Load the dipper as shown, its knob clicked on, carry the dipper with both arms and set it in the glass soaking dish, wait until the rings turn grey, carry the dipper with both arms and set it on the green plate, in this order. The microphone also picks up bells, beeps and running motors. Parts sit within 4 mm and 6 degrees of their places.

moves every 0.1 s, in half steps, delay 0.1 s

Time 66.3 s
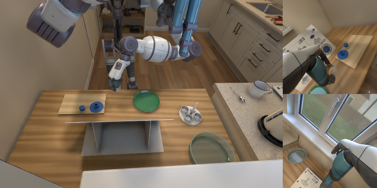C549 R521540334499600500527500404083t521486652i522625654m509555593e429559377 L478656403499600500533501594023t521473653i522414655m509445579e596629468

L597506511501462498500e547494558
L598508509501462498500e543494557
L596508507501462498500e539490556
L596508507501462498500
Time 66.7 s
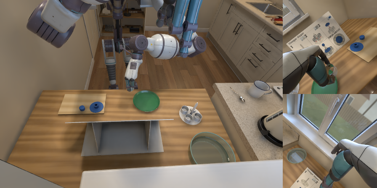C549 R521540334499600500527500404083t521486652i522625654m509555593e429559377 L501658405499600500503500600023t521473653i522414655m509445579e606628480

L595508504501462498500
L595510504501462498500
L597510503501462498500e531482547
L599510499501462498500e532478545
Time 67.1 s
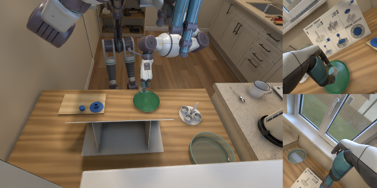C549 R521540334499600500527500404083t521486652i522625654m509555593e429559377 L519659405499600500479500598023t521473653i522414655m509445579e613625492

L599510497501462498500e529480542
L598510495501462498500e525482541
L600510493501464498500e522480538
L604510488499464497500e521478534
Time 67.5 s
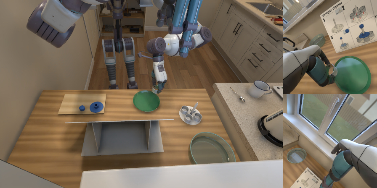C549 R521540334499600500527500404083t521486652i522625654m509555593e429558377 L539661405499600500454499589023t521473653i522414655m509445579e619620501

L605512484499462497500e520480529
L606512481501464498500
L606506474501466498500
L608506470501468498500
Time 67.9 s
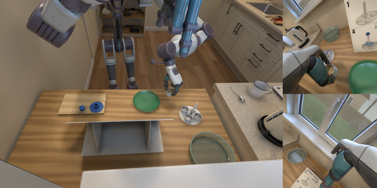C549 R521539335499600500527500404083t521486652i522625654m509555593e429558377 L561663401499600500432499574023t521473653i522414655m509445579e623616506

L604506467498472499500
L600506462498480499500e511480504
L595504458499486497500e511480497
L582502458501492498500e508484494
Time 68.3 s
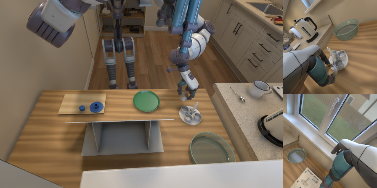C549 R521540335499600500527500404083t521486652i522625654m509555593e429559377 L583665393499600500420499560023t521473653i522414655m509445579e625613507

L564502463e504490493
L545498470498500499500
L528500477
L514500488
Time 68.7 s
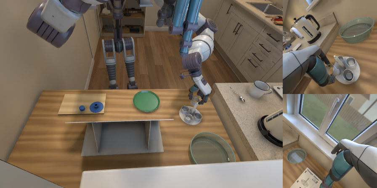C549 R521540334499600500527500404083t521486652i522625654m509555593e429559377 L595665386499600501419499558023t521473653i522414655m509445579e626611506

hold
hold
hold
hold
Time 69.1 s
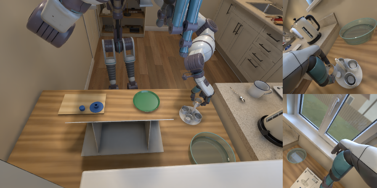C549 R521540334499600500527500404083t521486652i522625654m509555593e429559377 L597665385500600500419500558023t521473653i522414655m509445579e626611506

L499518497
L498538493
L498552493
L500552494
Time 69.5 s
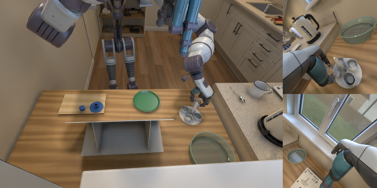C549 R521540335499600500527500404083t521486652i522625654m509555593e429559377 L596671384500600500419499558023t521473653i522414655m509445579e624614505

L501546498
L500540500e494510500
L500528500e498504499
L500520500
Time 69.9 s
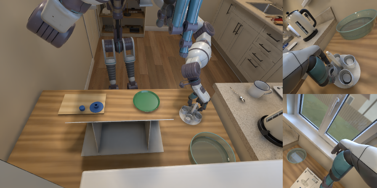C549 R521540334499600500527500404083t521486652i522625654m509555593e429558377 L596680384500600500419500558023t521473653i522414655m509445579e622617505

hold
hold
hold
L500500500
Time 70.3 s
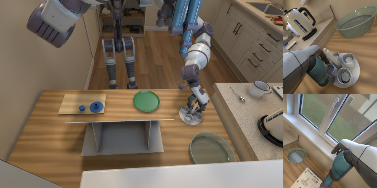C549 R521540334499600500527500404083t521486652i522625654m509555593e429559377 L596682384500600500419500558023t521473653i522414655m509445579e622617506

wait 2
Lt501492499i501508499
L500498500t499500500i500501500
Lt500501500i500499500
L500498500
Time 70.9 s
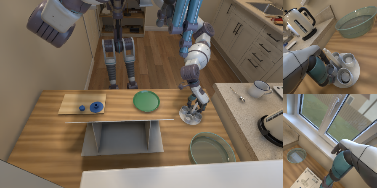C549 R521540334499600500527500404083t521486652i522625654m509555593e429559377 L596682384500600500419500558025t521474653i522413655m509445579e622617505

Lt500501500i500499500
hold
Lt500505500i499495500m500500501
L500496500t500507500i499492500m500501507
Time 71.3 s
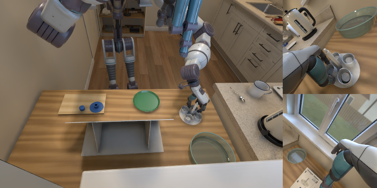C549 R521540334499600500527500404083t521486652i522625654m509555593e429559377 L596681384500600500419500558027t521475653i522411655m509445579e622617505

L500482500t500506500m500500507
L497464501t500502500m500500507
L484442512m500500507
L465432525m500500506
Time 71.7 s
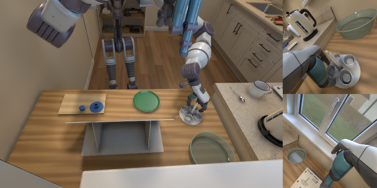C549 R521540334499600500527500404083t521486652i522625654m509555593e429559377 L596676384500600500419500558036t521481653i521404655m509445587e623615506

L441438536m500500505
L419450544500504500500e502494501
L407464544499508502500e499500497
L400472540499510504500e494510494
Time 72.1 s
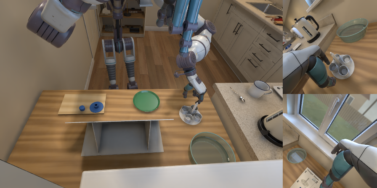C549 R521539335499600500527500404083t521486652i522625654m509555593e429558377 L580663393500600498420501561036t521481653i521403655m509445592e624614507

L393484534500512506500e485522487
L391486527498516508500e481526481
L390490518497518510500e478530476
L389498514497518510500e473534471
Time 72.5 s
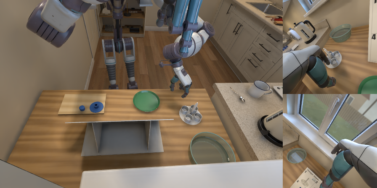C549 R521540334499600500527500404083t521486652i522625654m509555593e429559377 L558660399495600496427499569036t521481653i521403655m509445593e621619503

L388500505497520510500e467536465
L389502499495520509500e463538463
L390508495495520509500e459540462
L389510493495520509500e457540462
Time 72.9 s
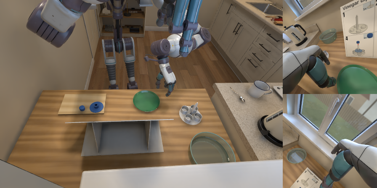C549 R521540334499600500527500404083t521486652i522625654m509555593e429559377 L537660399489599494436497577036t521481653i521403655m509445593e613627496

L391510487495522509500e454538461
L392512485495522509500e452538460
L392514483495520511500e450536459
L391514479493520510500e450534459
